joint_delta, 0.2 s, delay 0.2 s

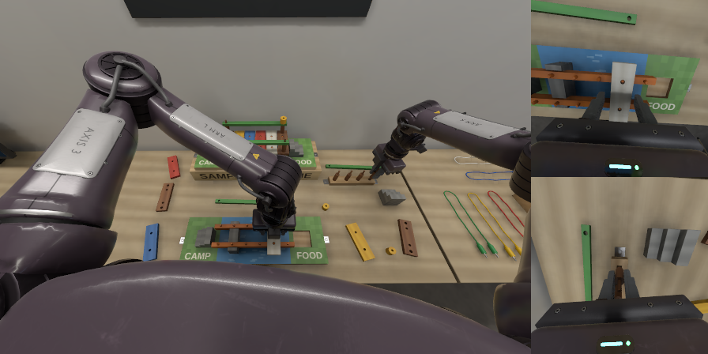R joints 93 37 -124 56 -64 19 7, 594 -377 63, 0 -1 -100, -96 -27 0, 15. L joints 98 11 -112 122 -68 -4 26, 295 8 102, 0 -1 -100, 13 -99 1, 53. Torso joints 757. Base. Head 8 56. Camera 127 7 656, 55 8 -83, 13 -99 0

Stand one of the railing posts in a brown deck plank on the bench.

R590611477655474467380485 L539663467534504515400506 T501 B500500500
